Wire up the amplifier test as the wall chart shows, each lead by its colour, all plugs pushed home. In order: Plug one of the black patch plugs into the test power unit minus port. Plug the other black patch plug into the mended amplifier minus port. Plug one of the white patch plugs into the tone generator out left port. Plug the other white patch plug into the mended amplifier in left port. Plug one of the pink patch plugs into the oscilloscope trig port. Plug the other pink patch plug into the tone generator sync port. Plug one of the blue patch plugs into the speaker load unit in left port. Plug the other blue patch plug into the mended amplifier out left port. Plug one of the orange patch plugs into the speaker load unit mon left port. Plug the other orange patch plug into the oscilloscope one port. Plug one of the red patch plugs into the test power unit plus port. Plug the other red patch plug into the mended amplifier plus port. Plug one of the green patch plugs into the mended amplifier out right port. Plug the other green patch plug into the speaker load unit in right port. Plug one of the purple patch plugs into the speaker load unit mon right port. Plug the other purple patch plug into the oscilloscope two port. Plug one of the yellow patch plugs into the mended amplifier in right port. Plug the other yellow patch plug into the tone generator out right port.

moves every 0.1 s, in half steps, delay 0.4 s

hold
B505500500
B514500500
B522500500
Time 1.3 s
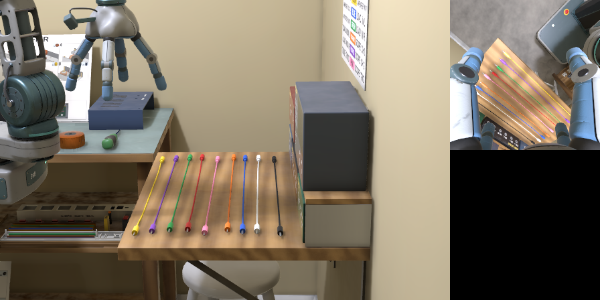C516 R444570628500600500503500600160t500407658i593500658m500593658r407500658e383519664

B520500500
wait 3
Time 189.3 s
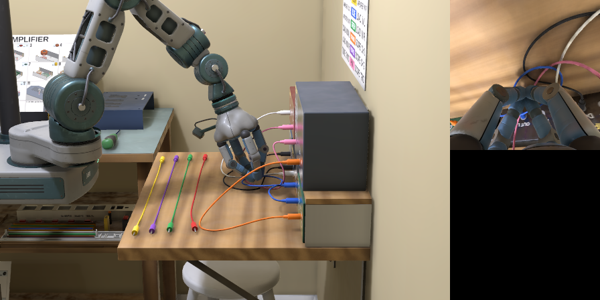C516 R516634669537592485586472541000t500491659i512500659m500510659r488500659e443524662

R487508488t500525483i464500474m500464473r536500474
R479506479t500530479i458500466m500458465r542500466
R472506471t500529479m500459466
R467504465r540500467
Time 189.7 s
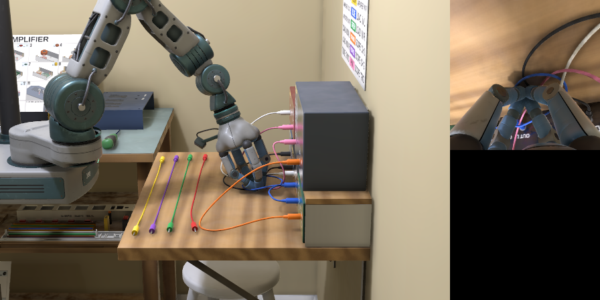C516 R517639669538591485586471542000t500491659i511500659m500510659r488500659e447527663

R468504467i460500467
R470504470t500528480
R470504470
R470504470
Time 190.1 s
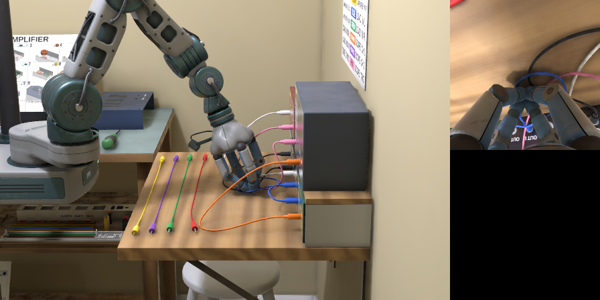C516 R513640665538591485586471541000t500492658i510500658m500508658r490500658e444526661

R472504471
R473504473
R471504472
R471504472
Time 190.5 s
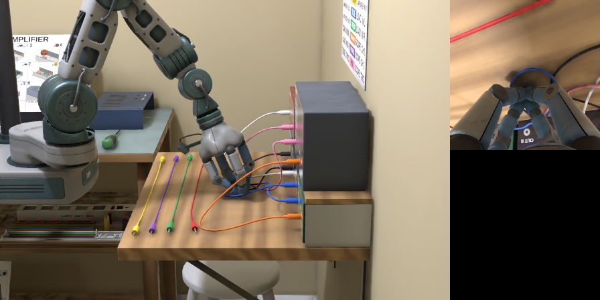C516 R507640659538591485586471542000t500492658i510500658m500508658r490500658e440524657

R473504473e474500479
R480498479e475504481
R486492485e480500487
R499486498e482498491
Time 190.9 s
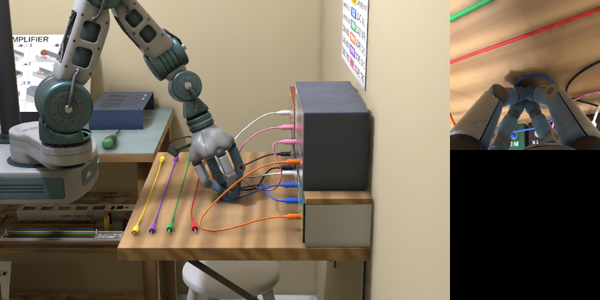C516 R501640654538591485586471542000t500492658i510500658m500508658r490500658e435523654

R506478508m500461467
R504458509t500518487i471500478m500472478r529500478
R503438510t500498496i494500492m500495492r506500492
R500428509t500487499i512500499m500513499r488500499
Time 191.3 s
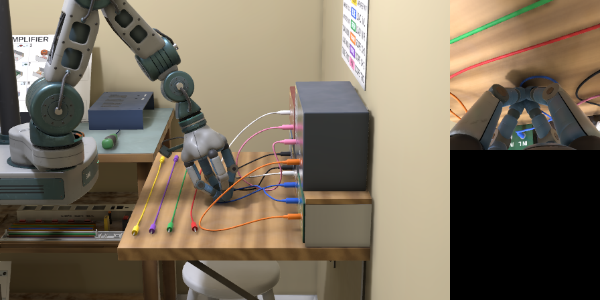C516 R498639651538591485586471542000t500492658i510500658m500508658r490500658e430523650

R499432507t500485500i513500500m500515500r487500500
R500458504
Rt500494501
R500500500
